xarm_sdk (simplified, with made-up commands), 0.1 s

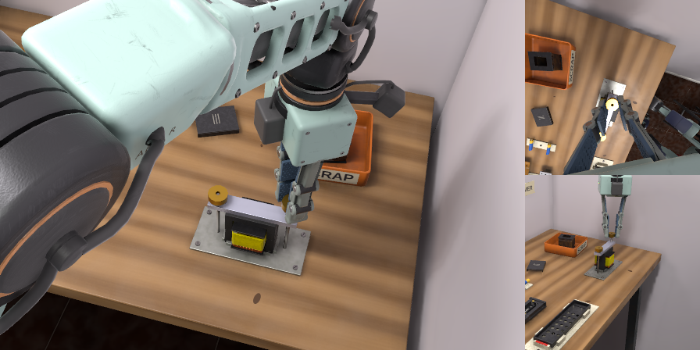R 545 -174 117, -1 1 -100, -73 -68 0, 22. Camera 117 -292 727, 57 21 -79, 41 -91 6
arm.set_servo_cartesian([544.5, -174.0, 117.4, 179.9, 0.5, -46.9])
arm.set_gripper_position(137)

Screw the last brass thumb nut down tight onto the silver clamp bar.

arm.set_servo_cartesian([544.5, -174.0, 113.4, 179.9, 0.5, -46.9])
arm.set_gripper_position(102)
